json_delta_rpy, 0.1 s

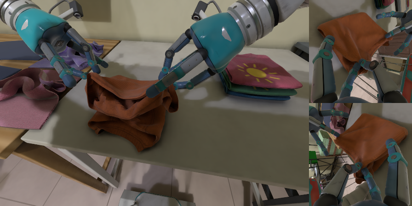R 354 20 112, -7 74 -67, -34 -65 -68, 0, tips 0 -3 123, 75 0 122, 0 10 123, -75 0 122. L 363 180 109, -7 -73 -68, 35 -66 66, 0, tips 0 4 124, 76 0 122, 0 -9 124, -83 0 119. Base. Head 9 46. Camera 157 12 242, 69 10 -72, 15 -99 0

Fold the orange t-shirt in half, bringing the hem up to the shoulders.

{"right": {"position": {"x": 1.5, "y": 1.5, "z": -0.2}, "rotation": {"roll": 0.0, "pitch": 2.4, "yaw": -2.7}}, "left": {"position": {"x": 1.5, "y": -1.2, "z": -0.2}, "rotation": {"roll": -0.1, "pitch": 2.5, "yaw": 2.4}}}
